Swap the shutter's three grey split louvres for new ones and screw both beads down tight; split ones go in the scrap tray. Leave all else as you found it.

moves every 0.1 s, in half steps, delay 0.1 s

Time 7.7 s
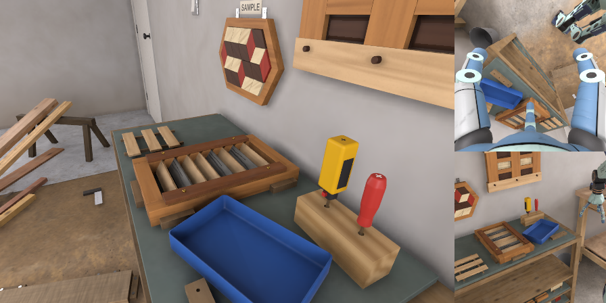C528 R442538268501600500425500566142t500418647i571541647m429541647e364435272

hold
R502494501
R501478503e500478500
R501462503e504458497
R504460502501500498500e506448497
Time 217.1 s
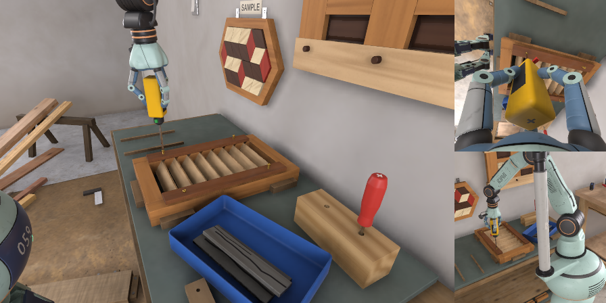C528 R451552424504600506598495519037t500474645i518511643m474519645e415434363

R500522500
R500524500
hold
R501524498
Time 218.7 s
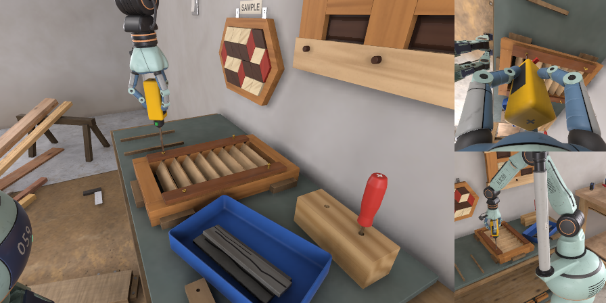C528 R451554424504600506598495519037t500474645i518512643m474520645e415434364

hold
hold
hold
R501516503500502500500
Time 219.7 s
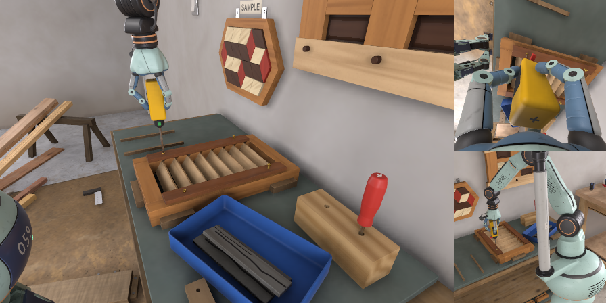C528 R451555424503600507598495520038t500474645i525503643m486527643e416435364

hold
R500518500
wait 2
R501510498498498499500
R501504498498490499500
R501502498500476500500
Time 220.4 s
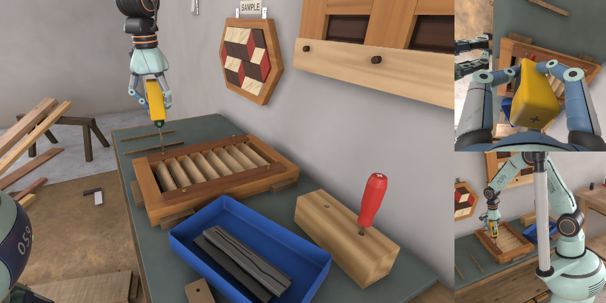C528 R451555424503600506598495522038t500474645i525504643m486526644e416435364

R499500497500462500500
R499498497501452498500i470490484m523473482
R498498499501448498500t500525488i473489485m526475482
R498496499500448500500i474488485m528476481
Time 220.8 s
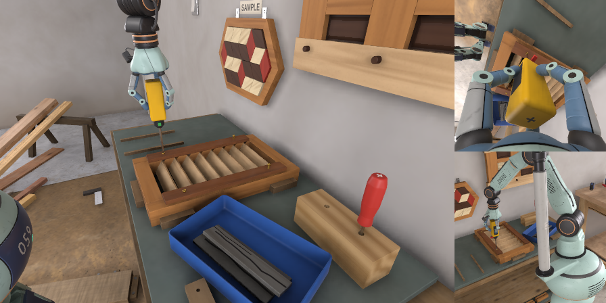C528 R451555424502600507588495546037t500473645i522506643m481523645e416434364

R498496499500450500500
R499496497502452501500i478485485m527478481
R499494497502460501500i482482486m529480481
R499496497500476500500i484481486m531482480
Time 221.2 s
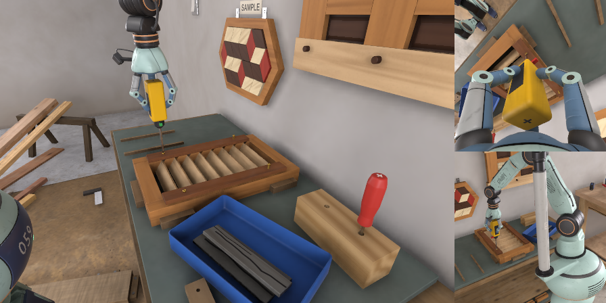C528 R450554424499600508565495576033t500473645i516509643m480520645e416434363

Rt499526487i484480486m531483480
R498496499500496500500t499526487i485480486m530483481
Rt499526487i485479486
Rt499526487i486479486m526482483
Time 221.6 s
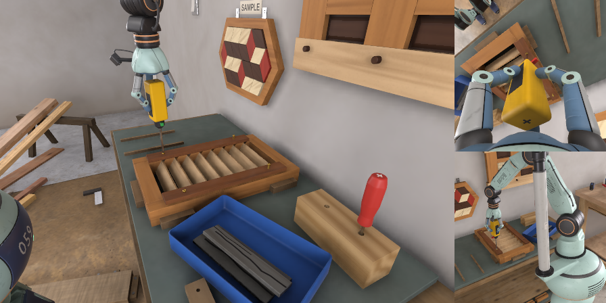C528 R450554423498600507557495582032t500473645i517508643m485522643e416434363

hold
Rt499527487i485480487m523482485
R500494500
hold
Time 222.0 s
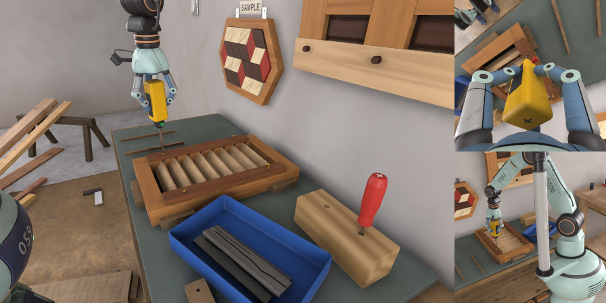C528 R450555423498600507557495582032t500473645i519503642m488523643e416435363

R500494500500506500500
R499494502500538500500
R501494503501562498500
R501496503501544498500t499527486m515480488
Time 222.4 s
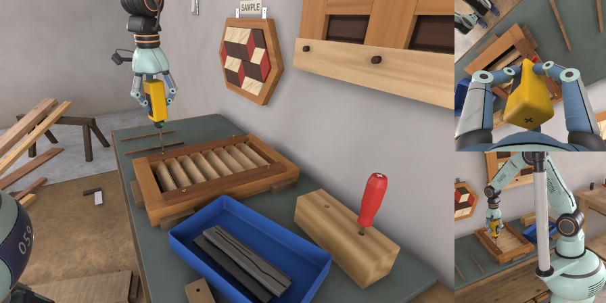C528 R450554423498600507567496574033t500473645i522499642m492524642e416435363

Rt499527485i479489487m509479491
Rt499527486i477491487m506479493
hold
R499498497500500500500t499527486m506477493
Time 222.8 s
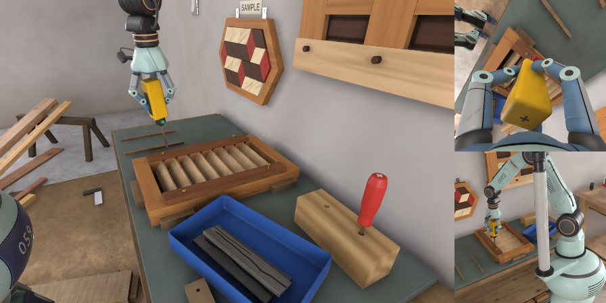C528 R451554424500600508580495560034t500473645i524496642m496524640e416434363

hold
R500494500t499528486i478490488m507476492
R500488500
R500478500t499527486i479490488m508475491
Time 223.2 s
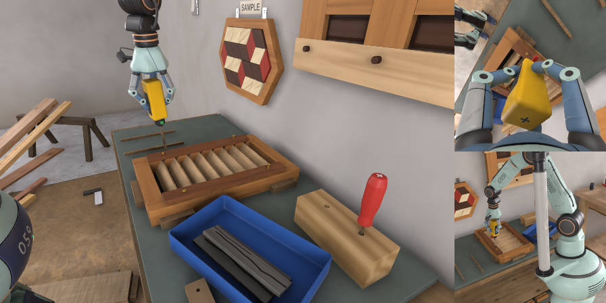C528 R451554424500600508580495560034t500473646i523498642m494524641e416434363

R500468500
R515472506500498500500
R539484517500494500500
R563494530500490500500i480491488m508474490
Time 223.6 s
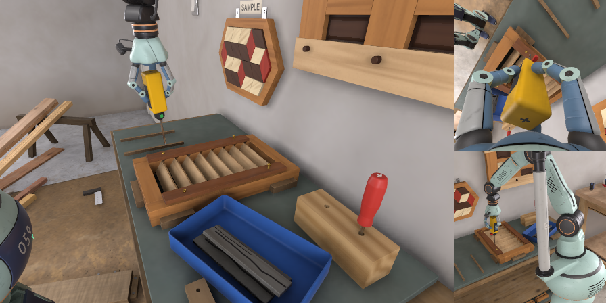C528 R452548424501600508580495560033t500473646i522498642m493524642e415433361

R584496542500486500500
R592496544500482500500
R598496545500482500500
R598496545501484498500i482490490m510474490
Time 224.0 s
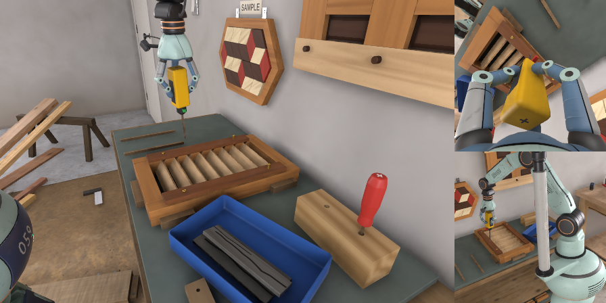C528 R468548433499600507573496568033t500473646i521499642m491523642e424440368

R597496544501484498500
R597494544501482498500
R596494546501482498500
R584500542501486498500
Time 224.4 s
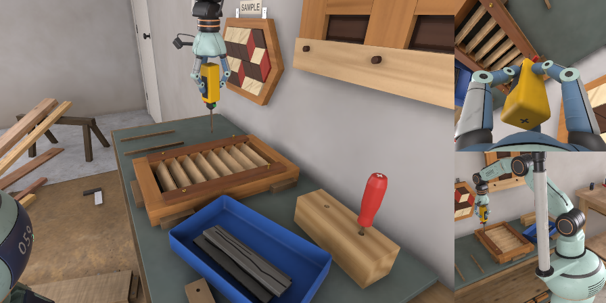C528 R490547442498600507563496577033t500473646i521499642m490523642e436455377

R567506532501490498500m509473490
R541506520501494498500
hold
hold
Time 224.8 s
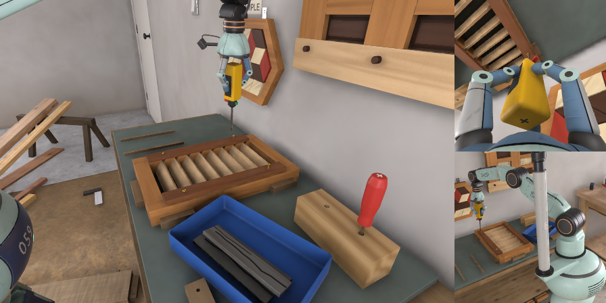C528 R504548449497600506557496582033t500472646i521499642m490523643e445473384

R500496500t500528485i484490490m510473489
hold
hold
hold
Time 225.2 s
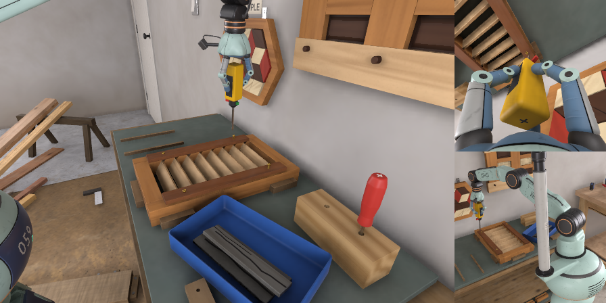C528 R504548450498600507557496582033t500472646i521499642m489522643e445474384

hold
R503498504492498498500i485491491
R503500506483498498500
R501502507485500498500
